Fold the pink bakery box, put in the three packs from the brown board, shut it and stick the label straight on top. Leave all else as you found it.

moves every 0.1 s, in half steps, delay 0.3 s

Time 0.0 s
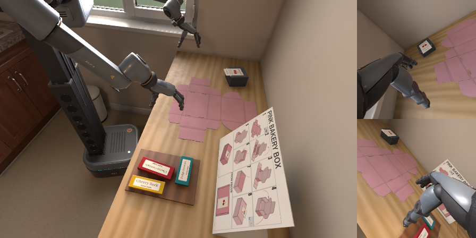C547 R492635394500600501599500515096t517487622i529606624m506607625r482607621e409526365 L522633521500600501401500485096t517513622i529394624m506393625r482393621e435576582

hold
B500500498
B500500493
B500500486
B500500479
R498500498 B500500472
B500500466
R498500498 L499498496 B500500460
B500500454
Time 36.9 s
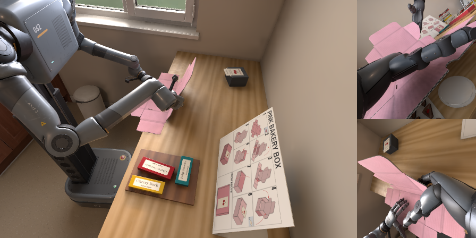C547 R494647426462537585578563507096t517487622i529605624m506607624r482605622e416620334 L473694476544584469432554550087t624496534i529393623m506392624r482393621e359626511

R467500510492472478500i499493502m500501500r500502499 Lm500511502
R470506506490470478500i499493502
R473510504490470478500i499494502
R473512504492470478500r500501500
R473512504492472478500i500499500 Lm500510503
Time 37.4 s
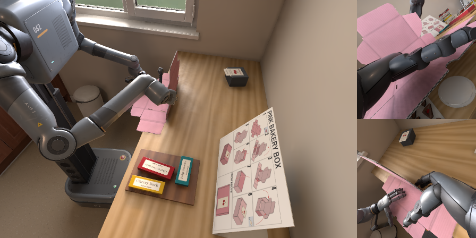C547 R484648427451554569585546524096t517487622i528598625m506607625r482606621e416619331 L473694476544584469432554550087t624496534i529393623m506392624r482393621e359626511

R472512506492472478500i500502499
R472514506490470478500i500504499
R474516505490470478500 Lm500511502
R474518505492472478500i500502499 Lm500512502
R476520505492472478500i500501499 Lm500513502
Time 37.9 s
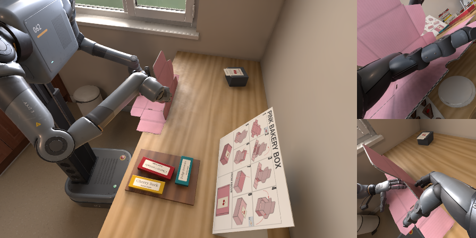C547 R475651428449570550584530545096t517487622i528597626m506607625r482607621e415617328 L473694476544584469432554550087t624496534i529393623m506392625r482393621e359626511

R477524503492472478500i500500499
R479524504492470478500
R479526504492472478500i500499501
R483522503494478480500i500498501
R487516501495484487500i500497501
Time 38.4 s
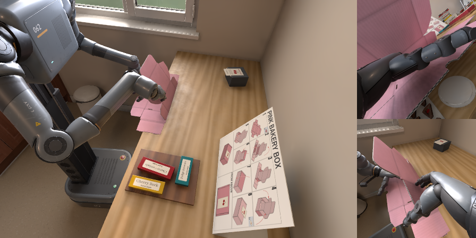C547 R468657428455584531575516565096t517487622i528599624m506607625r482607621e415616327 L473694476544584469432554550087t624496534i529393623m506392624r482393621e359626511

R495510503495490493500i500497501
R502504502i500496501
hold
hold
hold
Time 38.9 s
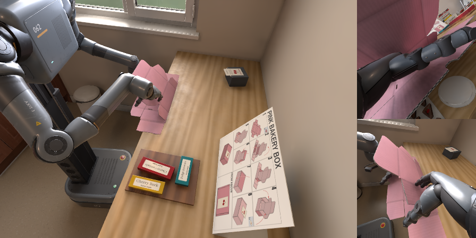C547 R465660428462590522567510574096t517487622i528598626m506607625r482607621e415616326 L473694476544584469432554550087t624496534i529393623m506392624r482393621e359626511

hold
R504504501
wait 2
R508502500i500499500
R530496492497494493500
R557490483495488485500
R579488474492484478500
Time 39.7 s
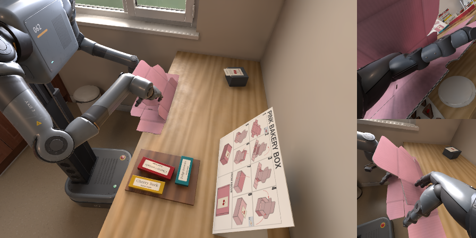C547 R465660428462590522567510574096t517487622i528596626m506607625r482607621e415616327 L473694476544584469432554550087t624496534i529393623m506392624r482393621e359626511

R591496468491482476500
R592518462492486478500
R582540458492492480500
R569552451491496484500
R556550446492498488500i501505499
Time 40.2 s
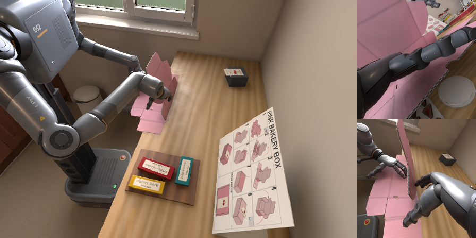C547 R484659421476596513558504581096t517487622i528596626m506607625r482607621e424610328 L473694476544584469432554550087t624496534i529393623m506392624r482393621e359626511

R531546439494502499500i501509498
R503544437492506507500i501509498
R476546468490514508500
R454548505487520505500
R437526526484516497500 Lm500512502
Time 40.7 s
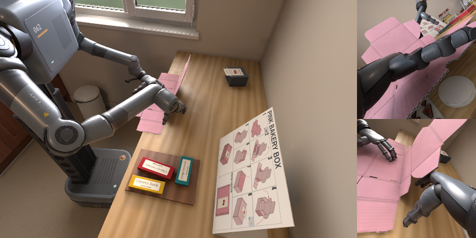C547 R498672406483598506557505582096t517487622i529603624m506607625r482607621e424609327 L473694476544584469432554550087t624496534i529393623m506392624r482393621e359626511

R432498533484506490500
R436482542484494487500
R448476554487484485500
R470482565492474490500
R490496569496466497500
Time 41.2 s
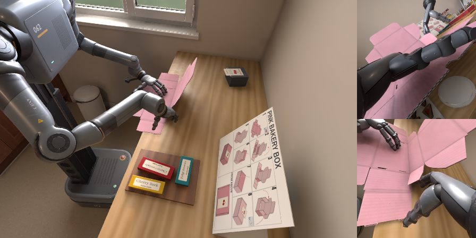C547 R483677408485599495566514574096t517487622i529606624m506607625r482607621e416615325 L473694476544584469432554550087t624496534i529393623m506392624r482393621e359626511

R501506566500466502500
R507512563500472502500
R517512557500484500500
R521508547502496500500
R517504528
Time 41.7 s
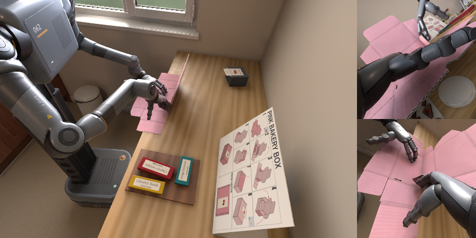C547 R477675424494599487546514588096t517487622i529606624m506606625r482607621e424615335 L473694476544584469432553550087t624496534i529393623m506392624r482393621e359626511

R508504510r500503499
hold
Rr500503499
hold
hold
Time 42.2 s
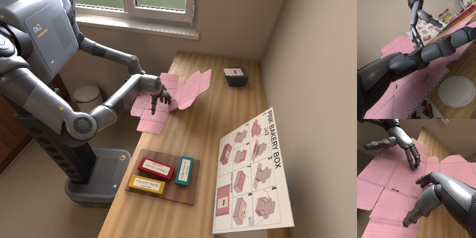C547 R480676433494599488542514590096t517487622i529606624m506607625r482606621e427615341 L473694476544584469432554550087t624496534i529393623m506392624r482393621e359626511

R500474502t500505501i500495501m500495500r501494500e508488491
R495444503t500511502i499490501m500489500r501488500
R493426503502494500500t500511501i499488501m500488500r501488500
R498428502502488502500t500512500i499488500m500488500r501488500
R510454502504478503500t500511500i499489500m500488500r501488500 Lm500512502
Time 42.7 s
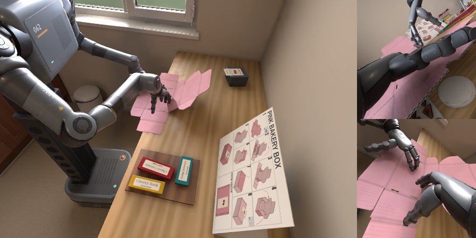C547 R479670433495599488542513590091t517493623i528600625m506601625r483600621e428613340 L473694476544584469432554550087t624496534i529393623m506392624r482393621e359626511

R522486501507470504500t500502500i500500499m500499500r500495500
R527502499509468504500t500510500i500495500m500497500r500495500
R527502499509468504500t500503500i500498500m500497500r500498500
R522502501509472504500t500504500i500495500m500495500r500497500
R518502502508480502500t500502500i500498500m500499500 Lm500511502
